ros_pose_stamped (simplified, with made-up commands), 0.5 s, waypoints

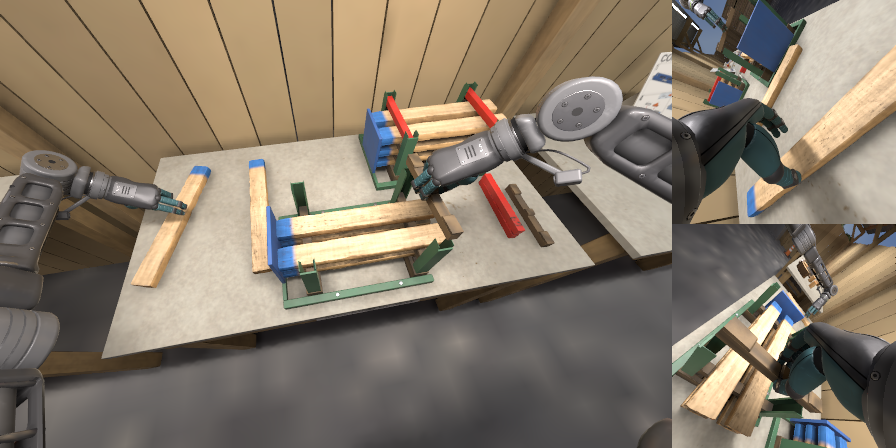R 478 -258 236, 25 0 -97, 1 100 1, 17, tips 15 30 124, 24 61 125, 6 62 125, -10 43 56. L 668 405 65, 32 -9 -94, 26 96 0, 65, tips 15 -7 124, 24 -87 125, 6 -87 125, -10 -41 66. Base. Head -10 60. Camera 226 -12 605, 49 -9 -87, -17 -98 0
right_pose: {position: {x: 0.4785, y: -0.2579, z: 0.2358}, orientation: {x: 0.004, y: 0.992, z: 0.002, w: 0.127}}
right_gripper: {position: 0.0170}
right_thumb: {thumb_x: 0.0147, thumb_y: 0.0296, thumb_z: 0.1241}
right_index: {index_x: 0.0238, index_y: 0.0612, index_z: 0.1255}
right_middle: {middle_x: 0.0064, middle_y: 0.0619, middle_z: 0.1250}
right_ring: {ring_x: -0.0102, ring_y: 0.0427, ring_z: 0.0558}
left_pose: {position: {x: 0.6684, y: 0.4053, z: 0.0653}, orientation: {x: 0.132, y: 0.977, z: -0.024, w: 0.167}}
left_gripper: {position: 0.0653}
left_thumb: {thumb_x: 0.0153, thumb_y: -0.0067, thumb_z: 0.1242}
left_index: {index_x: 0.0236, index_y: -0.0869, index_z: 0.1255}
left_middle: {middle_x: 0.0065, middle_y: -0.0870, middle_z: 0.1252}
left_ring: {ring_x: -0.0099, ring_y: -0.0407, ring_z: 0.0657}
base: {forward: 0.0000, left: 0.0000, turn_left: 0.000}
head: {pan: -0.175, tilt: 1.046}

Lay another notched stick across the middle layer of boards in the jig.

right_pose: {position: {x: 0.4785, y: -0.2604, z: 0.1853}, orientation: {x: 0.011, y: 0.991, z: 0.004, w: 0.137}}
right_gripper: {position: 0.0024}
right_thumb: {thumb_x: 0.0161, thumb_y: 0.0466, thumb_z: 0.1191}
right_index: {index_x: 0.0219, index_y: 0.0515, index_z: 0.1224}
right_middle: {middle_x: 0.0055, middle_y: 0.0549, middle_z: 0.1224}
right_ring: {ring_x: -0.0102, ring_y: 0.0427, ring_z: 0.0557}
left_pose: {position: {x: 0.6691, y: 0.4068, z: 0.0600}, orientation: {x: 0.131, y: 0.977, z: -0.021, w: 0.168}}
left_gripper: {position: 0.0655}
left_thumb: {thumb_x: 0.0150, thumb_y: -0.0069, thumb_z: 0.1242}
left_index: {index_x: 0.0236, index_y: -0.0865, index_z: 0.1254}
left_middle: {middle_x: 0.0064, middle_y: -0.0866, middle_z: 0.1252}
left_ring: {ring_x: -0.0099, ring_y: -0.0407, ring_z: 0.0651}
base: {forward: 0.0000, left: -0.0001, turn_left: 0.000}
